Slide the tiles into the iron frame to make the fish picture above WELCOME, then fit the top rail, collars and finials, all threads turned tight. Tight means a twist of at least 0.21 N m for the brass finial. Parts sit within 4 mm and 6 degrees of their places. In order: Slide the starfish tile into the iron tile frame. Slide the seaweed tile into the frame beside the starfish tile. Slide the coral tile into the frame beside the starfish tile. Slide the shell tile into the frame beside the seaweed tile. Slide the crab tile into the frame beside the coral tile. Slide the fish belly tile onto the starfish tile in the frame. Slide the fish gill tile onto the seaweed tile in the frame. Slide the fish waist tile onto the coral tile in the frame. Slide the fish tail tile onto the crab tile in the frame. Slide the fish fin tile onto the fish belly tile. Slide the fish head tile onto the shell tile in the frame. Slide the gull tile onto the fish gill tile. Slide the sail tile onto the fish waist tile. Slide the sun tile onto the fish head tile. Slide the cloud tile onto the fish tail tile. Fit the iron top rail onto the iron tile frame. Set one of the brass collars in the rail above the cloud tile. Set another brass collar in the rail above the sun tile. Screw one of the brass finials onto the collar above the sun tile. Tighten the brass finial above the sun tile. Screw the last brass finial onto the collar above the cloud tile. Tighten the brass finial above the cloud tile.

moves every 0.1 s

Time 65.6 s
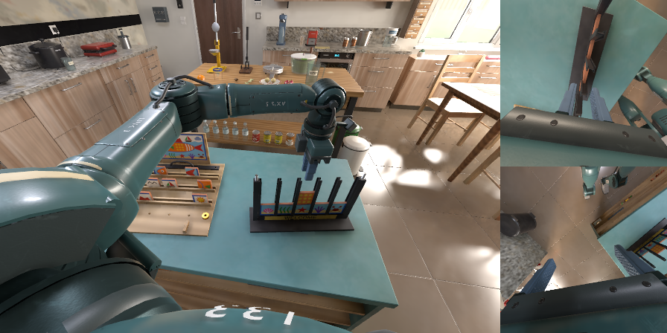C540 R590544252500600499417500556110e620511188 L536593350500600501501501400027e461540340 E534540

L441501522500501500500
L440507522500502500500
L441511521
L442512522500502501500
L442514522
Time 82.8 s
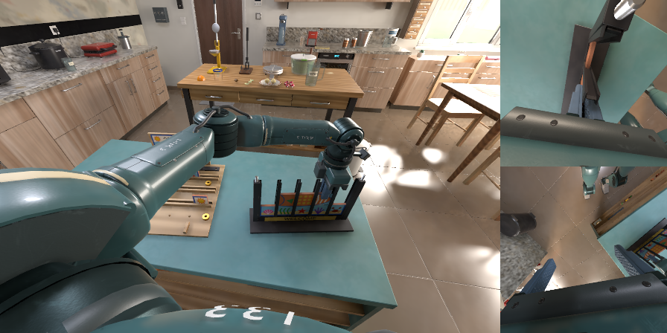C540 R590545252500600499417500556110e620511187 L555616348500600500502500400007e482552334 E534540

hold
hold
hold
hold
hold
L500491500
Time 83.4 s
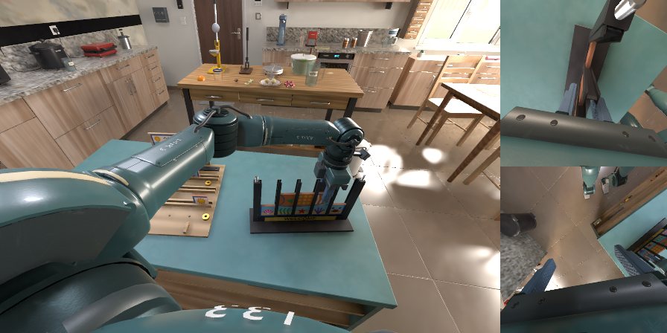C540 R590545252500600499417500556110e620511187 L555616348500600500502500400027e482552334 E534540

L500475500
L498459501
L495448502
L481455507500501500500
L460475517
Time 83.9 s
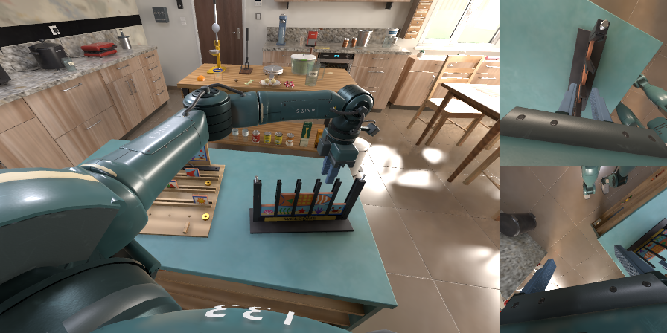C540 R590545252500600499417500556110e620511187 L552596350500600501501501400027e477542337 E534540

L444494525500501500500
L440502527500501500500
L440506526
L441507525500501501500
L441508525500502501500
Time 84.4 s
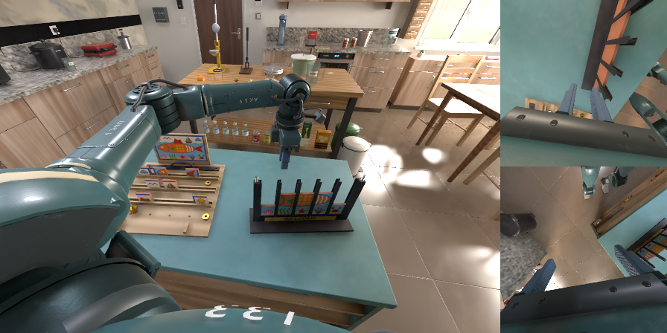C540 R590545252500600499417500556110e620511187 L521596363500600501499501400027e449542340 E534540

L440510526
L441511526500501500500
L442511525500501500500
L442512525
L441514526500501500500
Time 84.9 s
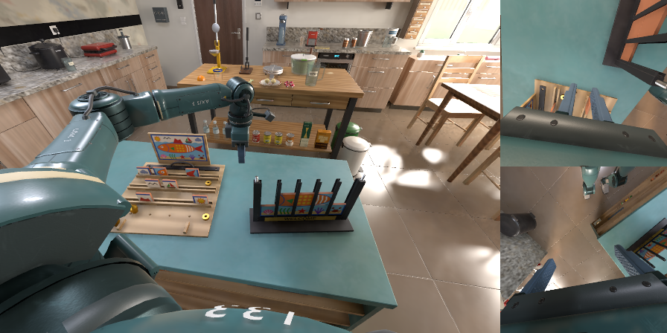C540 R590545252500600499417500556110e620511187 L489601376500600501497501400027e426544335 E534540

L442516525
L443517525500501501500
L443519525500501501500
L444521524500501500500
L446525523500501500500
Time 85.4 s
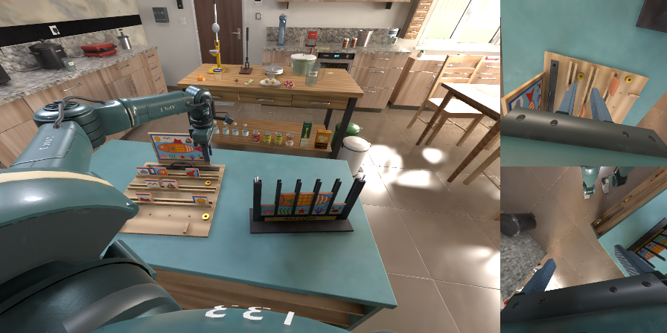C540 R590545252500600499417500556110e620511187 L459611390500600500495500400027e415547329 E534540

L449529522500501500500
L460531518
L474530511
L488522505501501500500
L495510502
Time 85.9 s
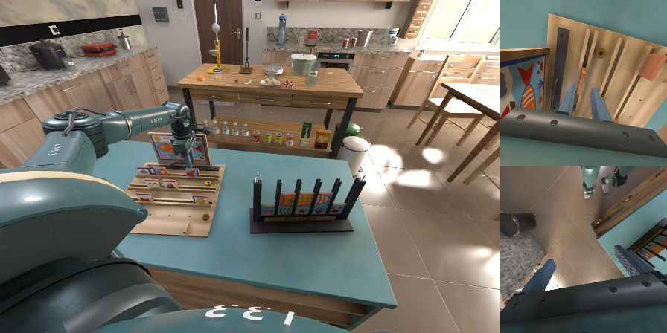C540 R590545252500600499417500556110e620511187 L440626397501600500494500400027e416551329 E534540

L500502501
hold
hold
L500509502500500501500
L499518503
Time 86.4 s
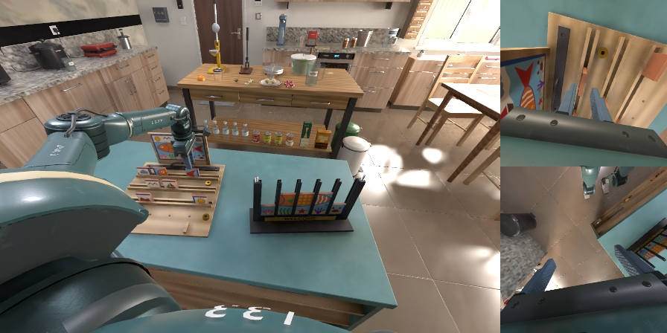C540 R590545252500600499417500556110e621511187 L440628398500600501494501400027e417552329 E534540

L499522502499500501500
L499519501499500500473
L500511500500500500500
hold
hold
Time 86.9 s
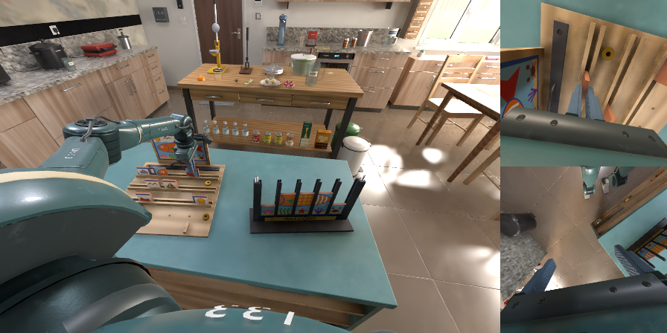C540 R590545252500600499417500556110e620511187 L440635399499600500493500400008e420556330 E534540

L500500500
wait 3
L500498500
L500489500
L500477500
L501463500
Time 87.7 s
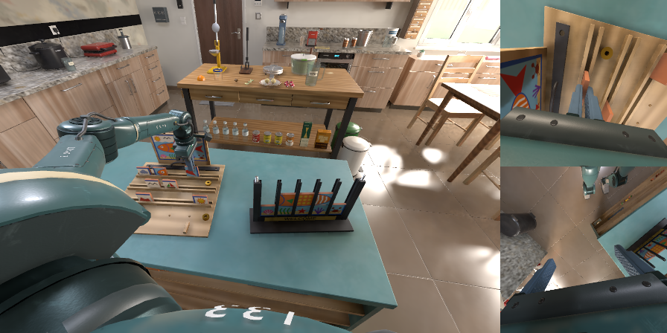C540 R590545252500600499417501556110e620511187 L440631399499600500493500400007e419554330 E534540

L504454498e488479496
L519452492500499500500
L535455486
L548462482500499500500
L554470480
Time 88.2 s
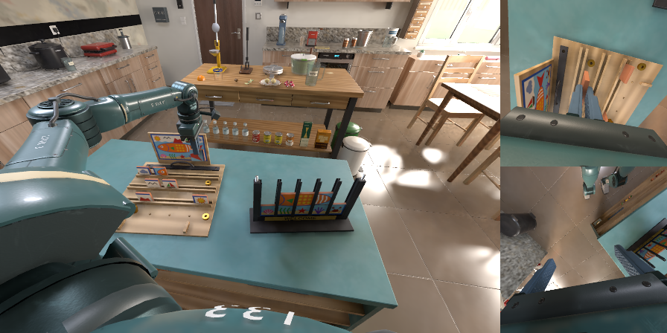C540 R590545252500600499417501556110e620511187 L453607394499600501495501400007e415545329 E534540

L557476478499499500500
L558478478
L559481477500499500500
L559483477
L559484477500499499500e531493513
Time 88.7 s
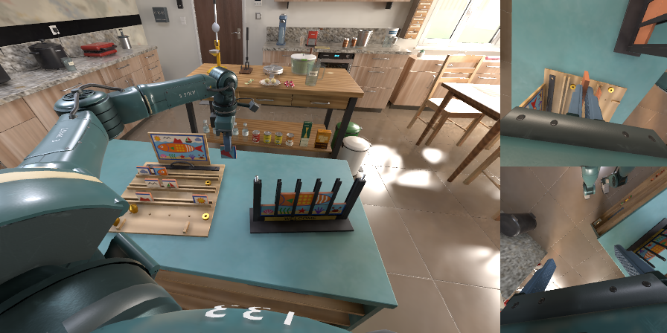C540 R590545252500600499417501556110e620511187 L484596382499600501496501400007e426543334 E534540

L560485477
L560486477500499500500
L559488477500499500500
L560488477
L561489476499499499500
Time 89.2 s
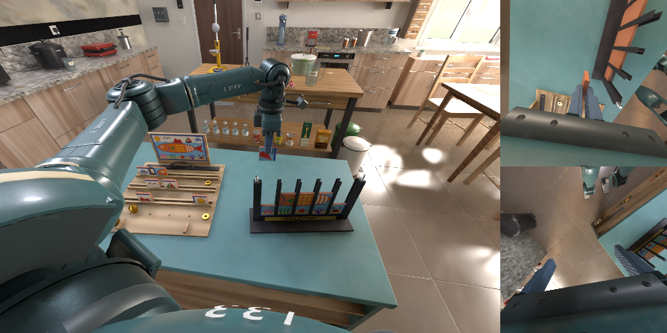C540 R590545252500600499417501556110e620511187 L516588369499600501498501400007e447540340 E534540

L560491476
L560492477500499500500
L560493477501499500500
L561494476
L560496476500499499500
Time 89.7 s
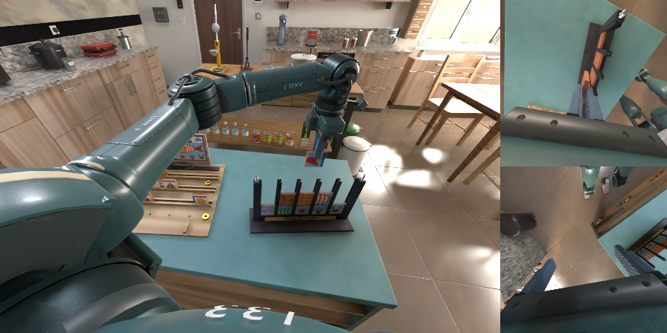C540 R590545252500600499417501556110e620511187 L549584356499600500500500400007e477537337 E534540

L556499478
L546503482500499500500
L532507487
L517505493
hold
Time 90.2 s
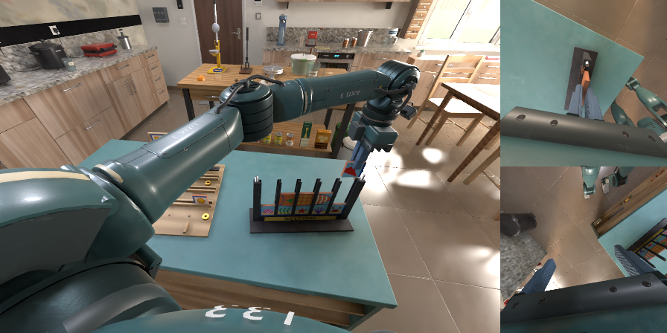C540 R590545252500600499417501556110e620511187 L569586348499600500501500400007e498537327 E534540

L500500501500500499500
hold
L500501500
L500504501
L500507502500500501500
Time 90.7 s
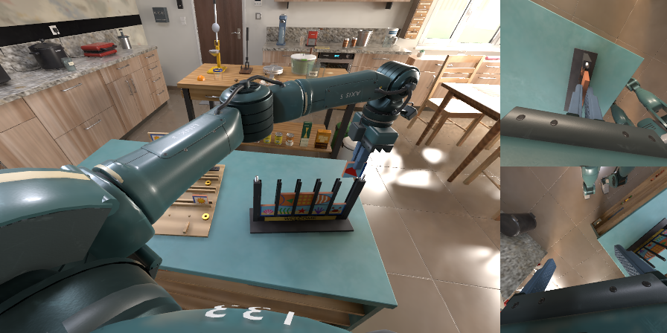C540 R590545252500600499417500556110e620511187 L570586349500600500501500400007e498537327 E534540

L500510501
L500511500
L500515500
L500520500
L500527500
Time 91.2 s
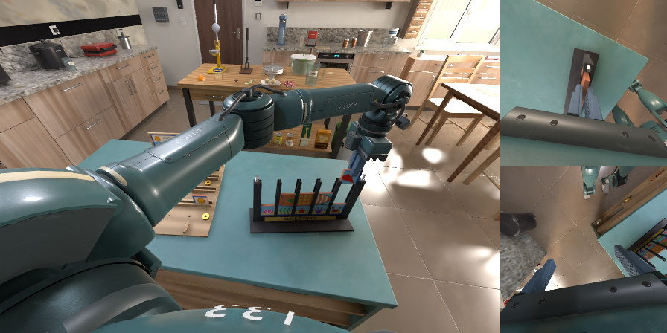C540 R590545252500600499417500556110e620511187 L570594349499600500501500400007e498541327 E534540

L500531501
L500534500
L500533500
L499530501
L499525501
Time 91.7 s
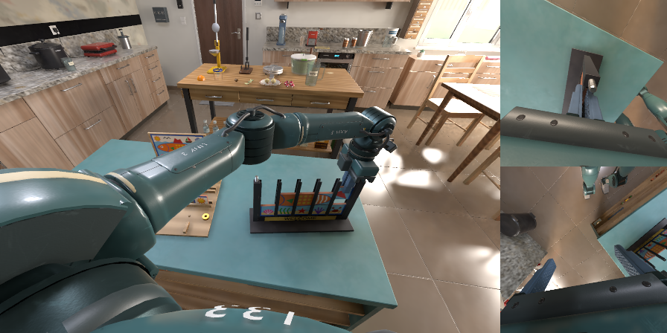C540 R590545252500600499417500556110e620511187 L570611349499600500501500400007e499550326 E534540

L500515501
hold
hold
hold
L499500501500500500520
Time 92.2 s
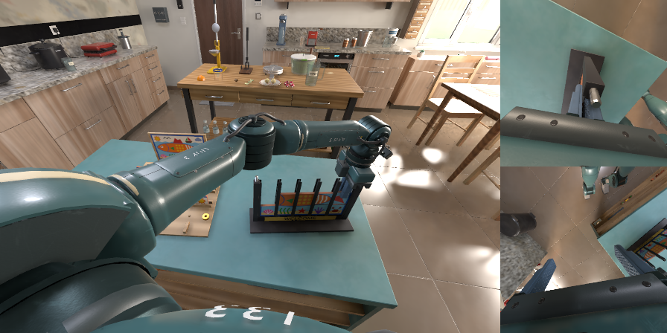C540 R590545252500600499417500556110e620511187 L570615349499600500501500400008e499552325 E534540

hold
L500500500
hold
hold
hold
L500491499
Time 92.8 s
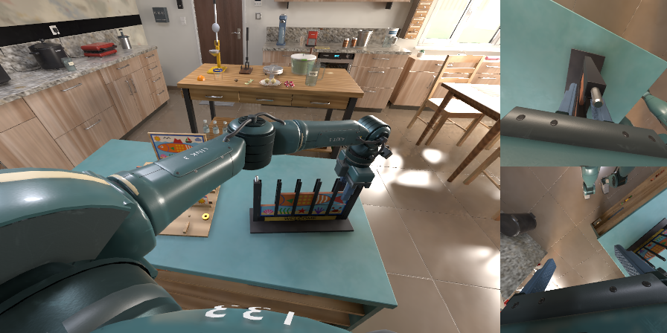C540 R590545252500600499417500556110e620511187 L569615349499600500501500400027e499552325 E534540

L500476499
L500459500
L498447500
L485448502
L463461504500501500500
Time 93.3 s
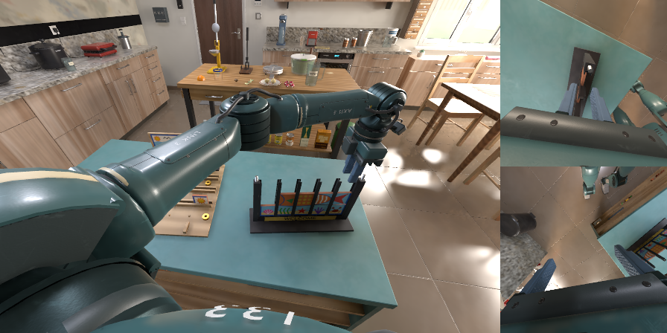C540 R590545252500600499417500556110e620511187 L567594349499600500501500400027e495541329 E534540

L445476507
L438486507
L437491507499501500500
L437494507
L436497507500501501500
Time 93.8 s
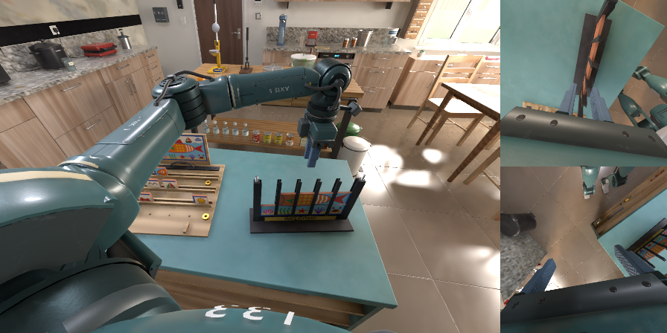C540 R590545252500600499417500556110e620511187 L536585352500600500500500400027e462538340 E534540

L435499507
L435500507e440498495
L435501507499501500500
L437503506
L436505506500501501500
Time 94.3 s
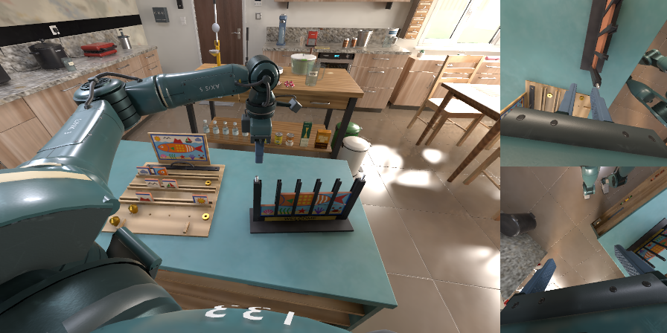C540 R590545252500600499417500556110e620511187 L502585356500600500498500400027e430539336 E534540

L436505507500501501500
L436505507
L437507507
L437509506500501501500
L438510506
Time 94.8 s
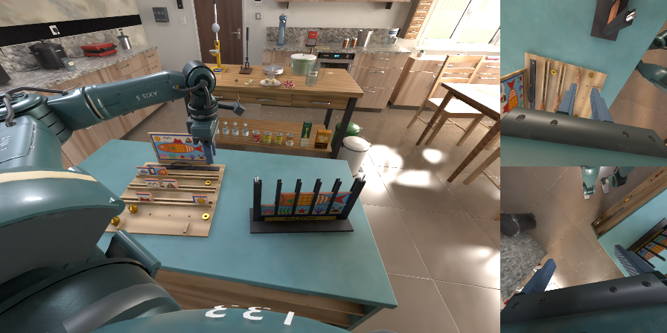C540 R590545252500600499417500556110e621511187 L468589359500600500497500400027e404541321 E534540

L437512507
L438514507499501500500
L439516506
L440519506500501500500
L441522506
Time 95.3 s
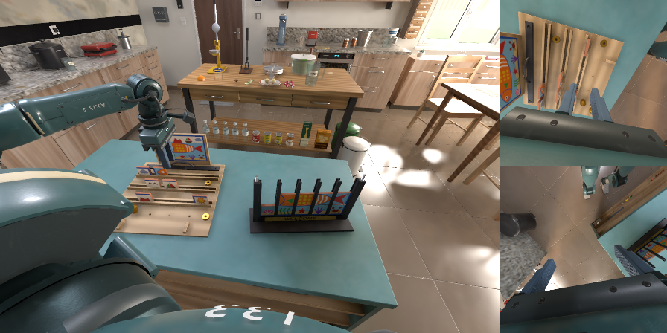C540 R590545252500600499417500556110e620511187 L435597363500600500495500400027e389540303 E534540

L443526506500501501500e487500480
L446531506e491501485
L451538506e494502491
L459544504500501500500
L471544503
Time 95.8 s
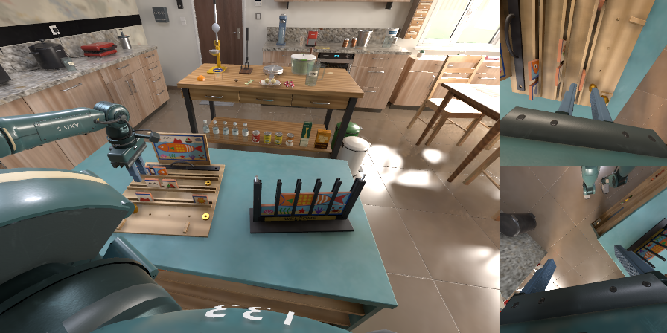C540 R590545252500600499417500556110e621511187 L408615365500600500494500400027e385540297 E534540

L484538502
L494526501
L499512500
hold
hold
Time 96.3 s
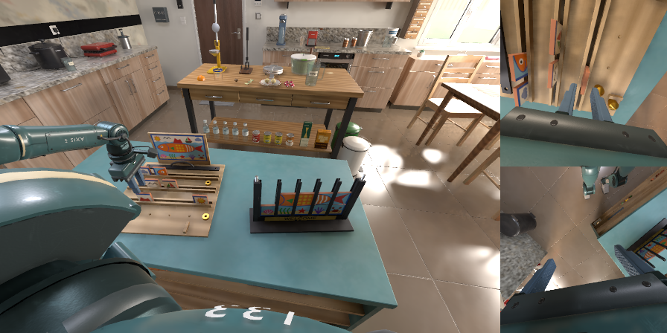C540 R590545252500600499417500556110e620511187 L403627366500600500494500400027e387540300 E534540

hold
L501509499
L501518498
L501521499
L500518500501500500473
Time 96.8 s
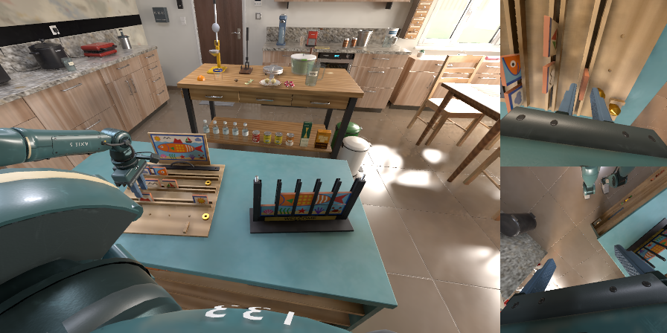C540 R590545252500600499417500556110e620511187 L404632365500600500494500400027e388541302 E534540

L500511500
hold
hold
hold
hold
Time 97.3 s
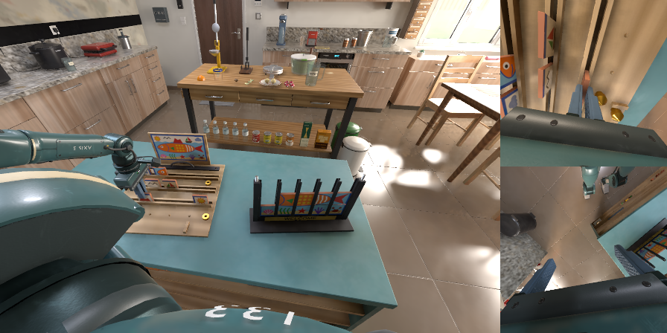C540 R590545252500600499417500556110e620511187 L404635365500600500494500400007e388541303 E534540

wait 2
L500498500
L500489500
L500476500
L501461499
L504450499
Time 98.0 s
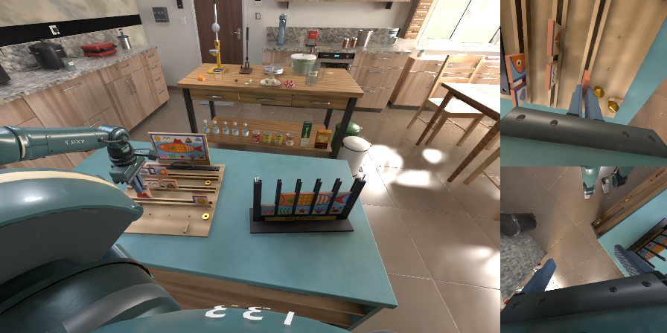C540 R590545252500600499417501556110e620511187 L404625365500600501493501400007e386540298 E534540

L515445498499499499500e493499487
L528445496e497502493
L542451495500499500500e501502502
L552458493500499501500e506502511
L559466493
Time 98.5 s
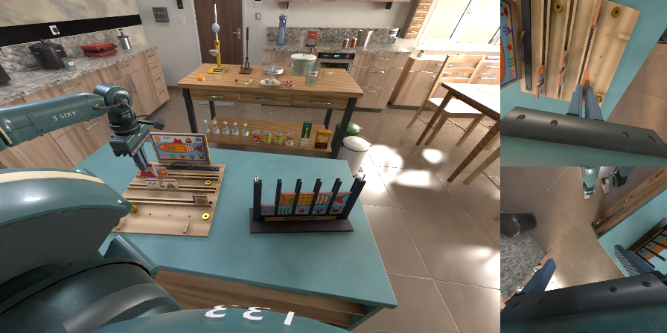C540 R590545252500600499417501556110e620511187 L421598363500600501495501400007e385540297 E534540

L561473493499499500500
L564477493
L565479492500499499500
L566482492500499499500
L566485492500499500500
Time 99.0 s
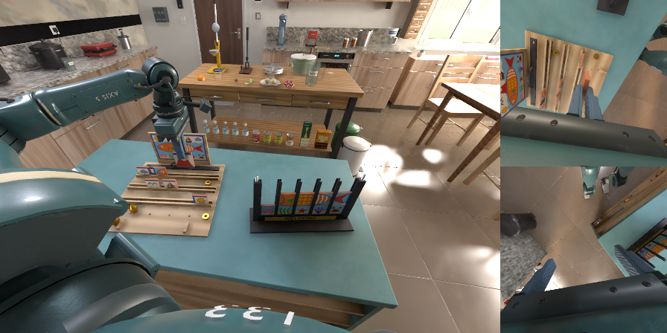C540 R590545252500600499417501556110e620511187 L451587359500600501497501400007e396540313 E534540

Re500499500 L566487492500499500500e538496537
L567488492e542494535
L567490492500499499500e547494533
L567492491
L567494492500499500500
